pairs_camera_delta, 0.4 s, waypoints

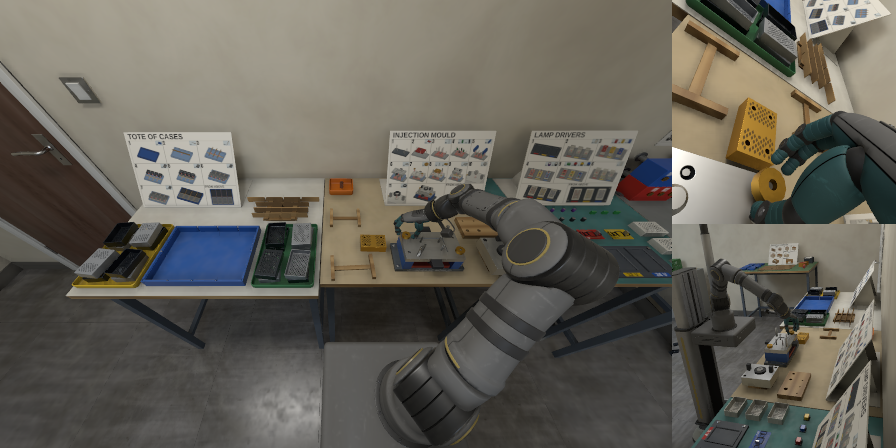R 234 32 747, 0 66 75, -89 -34 30, 34, tips 13 16 104, 20 63 105, 6 63 105. Base. Head 0 48. Camera 675, 0 -67 -74

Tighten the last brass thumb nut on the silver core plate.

position x=+3 y=+2 z=+2 rotation rx=-0.3 ry=-41.7 rz=-46.7 grip=+1 thumb thumb_x=-1 thumb_y=+0 thumb_z=+0 index index_x=+0 index_y=+1 index_z=+0 middle middle_x=+0 middle_y=+0 middle_z=+0 | base forward=+0 left=+1 turn_left=+0.0 | head pan=+0.1 tilt=+0.1
